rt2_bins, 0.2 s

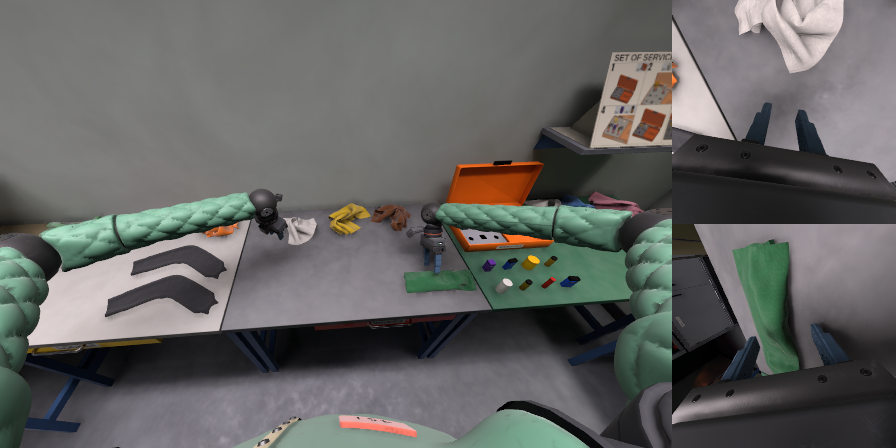R 627 -431 842, -58 0 -82, 82 0 -58, 72. L 768 172 933, 26 -1 -97, -56 -82 -14, 35. Base. Head -5 44. Camera 147 -9 1580, 71 -6 -70, -9 -100 0

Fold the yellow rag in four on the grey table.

0 132 128 132 128 128 128 87 128 128 128 128 128 128 175 128 128 128 128 128
